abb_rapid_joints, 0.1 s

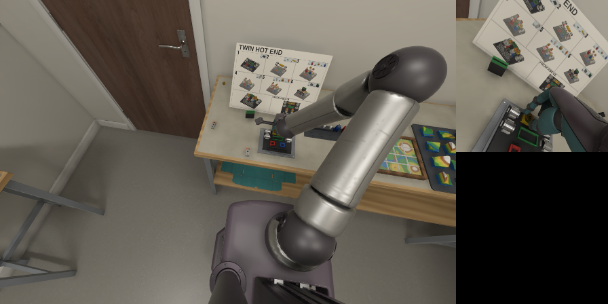R joints 22 51 28 116 35 -32 -44, 544 11 43, 5 -1 -100, 99 -11 5, 0, tips 4 37 125, 25 55 126, 7 44 74, -9 41 66, -21 40 60. Torso joints 775. Base. Camera 6 162 791, 46 7 -88, 14 -99 0
MoveAbsJ [22.4,51.3,27.7,116.3,35.3,-31.7,-44.0], vmax, fine, tool0;
g_MoveTo 0.0;
Set_thumb [4.2,37.1,124.8];
Set_index [25.3,54.8,126.4];
Set_middle [6.7,43.8,73.6];
Set_ring [-9.4,40.8,66.4];
Set_little [-20.7,39.6,59.6];
Set_torso [774.6];
Set_base [0.0,0.0,0.0];

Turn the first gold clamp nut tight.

Set_thumb [10.3,40.8,124.7];
Set_index [22.5,50.7,124.8];
Set_middle [6.7,43.8,72.9];
Set_ring [-9.4,40.8,65.7];
Set_little [-20.5,39.6,59.7];
Set_base [0.1,-0.2,0.0];
